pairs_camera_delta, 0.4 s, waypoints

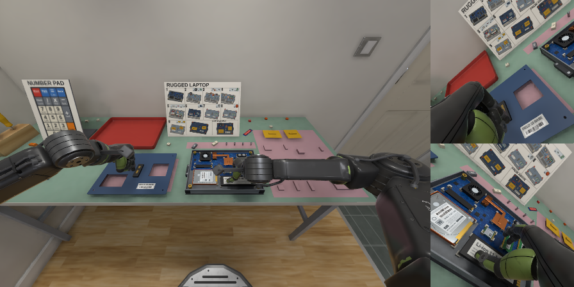R 93 140 572, 1 74 67, -2 -67 74, 55, tips 57 39 118, 26 112 120, 6 106 127, -11 41 88, -21 38 68. L -299 90 516, -2 75 66, 0 66 -75, 0, tips 21 -44 80, 17 -47 124, 6 -43 74, -10 -40 66, -22 -39 59. Base. Head 0 42. Camera 1321, 0 -74 -67

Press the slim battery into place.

R: position x=+0 y=+0 z=+0 grip=-25 thumb thumb_x=+5 thumb_y=+62 thumb_z=-43 index index_x=+0 index_y=+30 index_z=-21 middle middle_x=-2 middle_y=+46 middle_z=-23 ring ring_x=-6 ring_y=+98 ring_z=+15 little little_x=-19 little_y=+80 little_z=+22 | L: position x=+0 y=+0 z=+0 thumb thumb_x=+0 thumb_y=+0 thumb_z=+0 index index_x=+0 index_y=-1 index_z=+1 middle middle_x=+0 middle_y=+0 middle_z=+0 ring ring_x=+0 ring_y=+1 ring_z=+1 little little_x=+0 little_y=+0 little_z=+1 | base forward=+0 left=+0 turn_left=+0.0
